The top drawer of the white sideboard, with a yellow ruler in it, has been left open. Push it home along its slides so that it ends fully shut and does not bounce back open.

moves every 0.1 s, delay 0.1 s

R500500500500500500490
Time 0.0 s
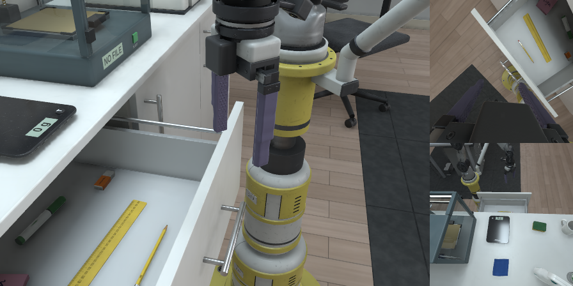C533 R509575358500600500448500585080e526463408

R501502502500501501500
R502504504499503502483
R503509509499506505500
R504514515499510509484
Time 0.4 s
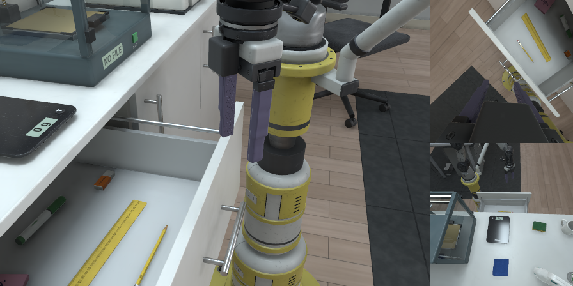C533 R510577360496600500452499588055e528463409

R505518517498512510500
R506521517498513511484
R504524516498514511500
R502526513498515511474
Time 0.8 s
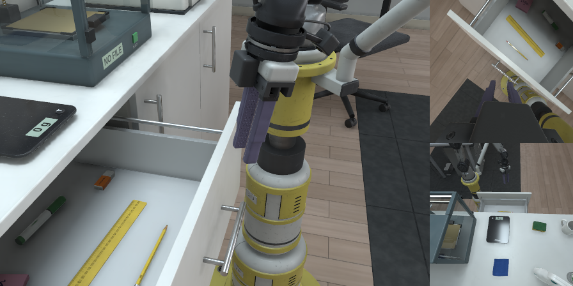C533 R511585366481598499468495595025e532464410

R501527511498515512500
R499527509498514512500
R498528507498514512500
R497528505498515511500
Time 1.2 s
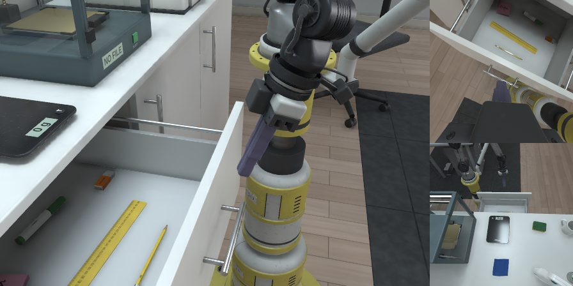C533 R511599371462592503493494600000e537475402

R496528504498515511500
R496529504498514512500
R497527503498512511500
R497522502498511509500
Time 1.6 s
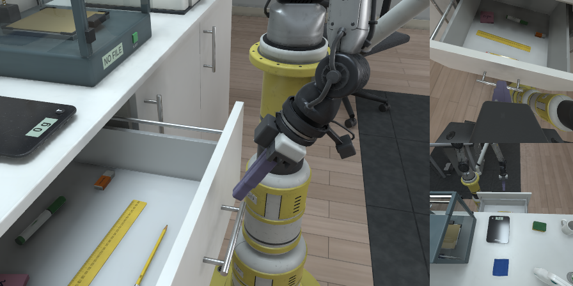C533 R510610373449586510513496599000e541486395

R497516501498508507500
R498511500499505504500
R500506500500503502500
R500502500
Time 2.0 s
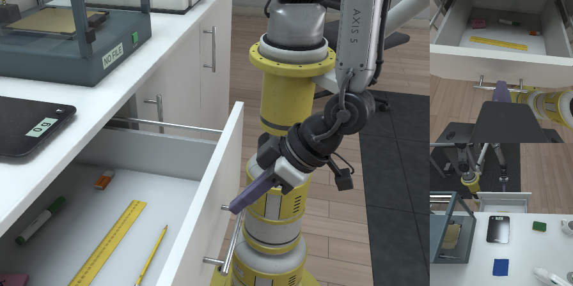C533 R509616373443581514524500597000e543497389

hold
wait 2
R496500501
R491500502
R486500503
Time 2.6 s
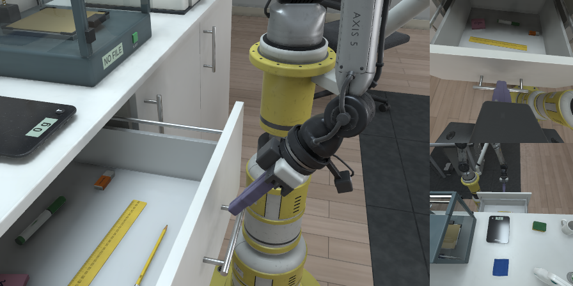C533 R507616373443581514524500597000e542497389

R483500504
R479500506
R474500507
R464500510
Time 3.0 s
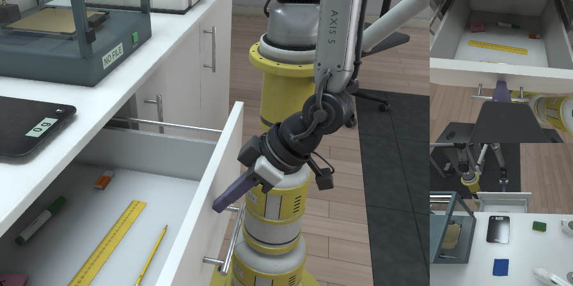C533 R499616375443581514524500597000e535497391

R457500511
R453500512
R452500512
R452500512499500500500
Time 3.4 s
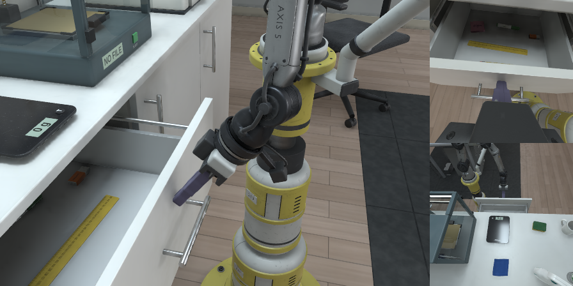C533 R481617380443581514524500597000e522497395

R452500512
R455500512e470502509
R458500511
R465499509
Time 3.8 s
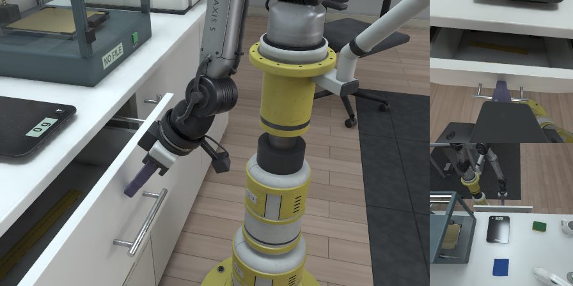C533 R460617385444582513524501597000e508498400

R472499507
R479500505
R483500504
R488500503
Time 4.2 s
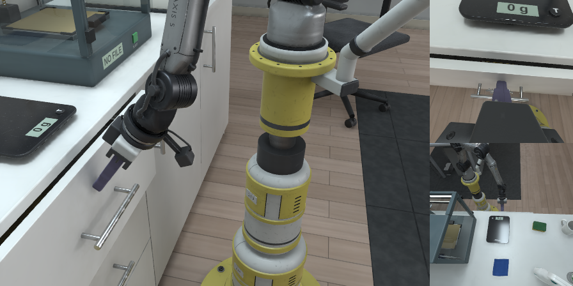C533 R448617388443581514524501597000e502499403

R491500502
R495500501
hold
hold
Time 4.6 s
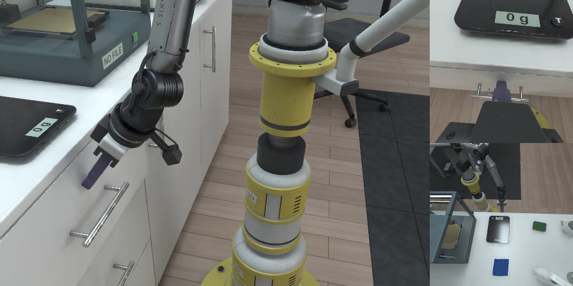C533 R445617389443581514524501597000e501499403

hold
R499500500
R497500501
R495500501
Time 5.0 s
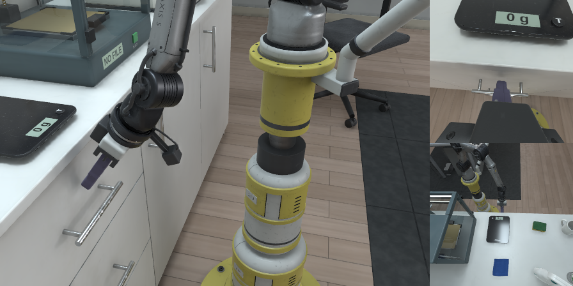C533 R445617389443581514524501597000e500500404

R495500501
R495500501
R494499501
R494499501
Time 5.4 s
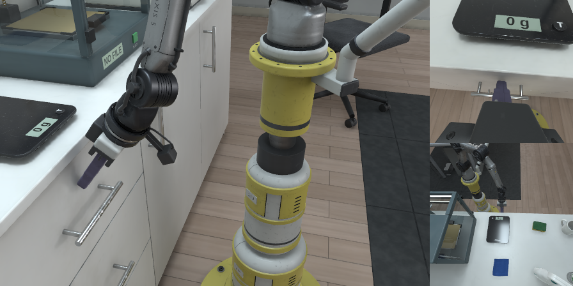C533 R442617390443581514524500597000e499500404

R495500502
R494500502
R500500500
hold
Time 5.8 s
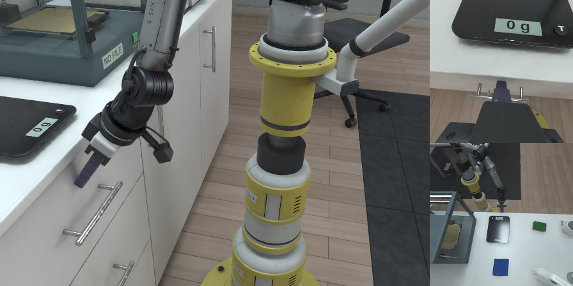C533 R442617390444582513524501597000e499500404

hold
hold
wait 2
R505498499
R512495498500500500540
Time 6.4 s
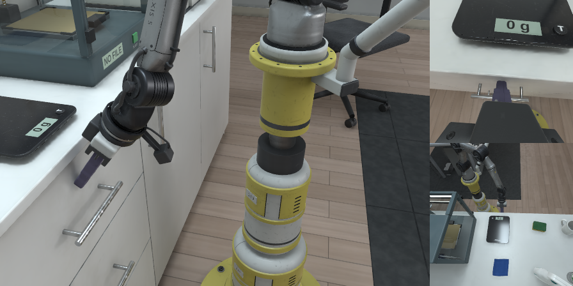C533 R442616390443581514524501597000e499499404

R522489495500500500540
R530485492500500500540
R534484491500500500540
R533485492501500500540
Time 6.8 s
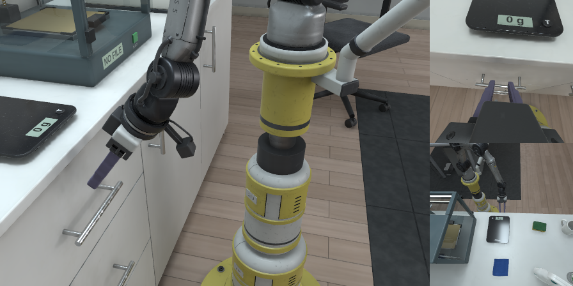C533 R455610387443581513524501597043e508493403

R525489494500500500537
R515493496
R507497499
hold
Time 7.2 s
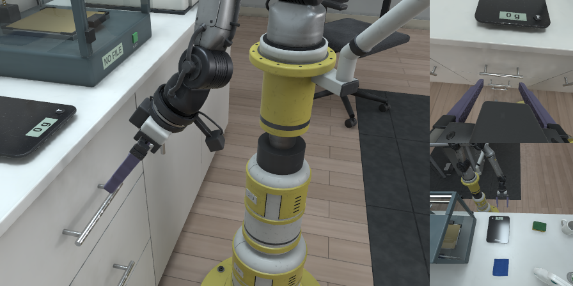C533 R462607385443581513524501597080e514490403

hold
hold
hold
hold
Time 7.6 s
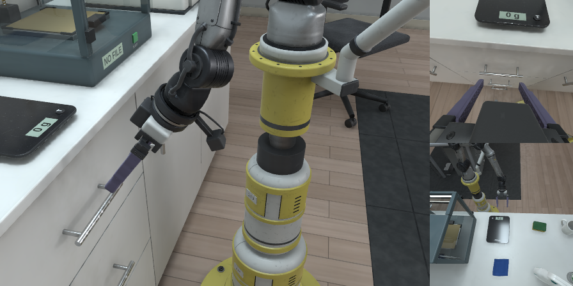C533 R462607385443581513524501597080e514490403

hold
hold
hold
hold
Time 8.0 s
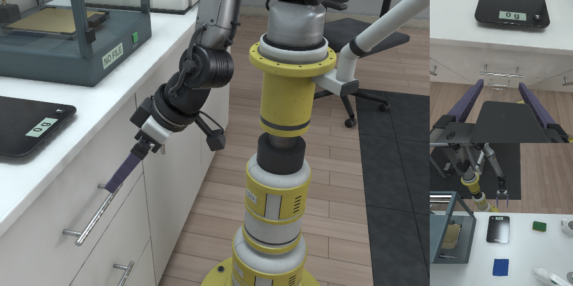C533 R462607385443581513524501597080e514490403

done
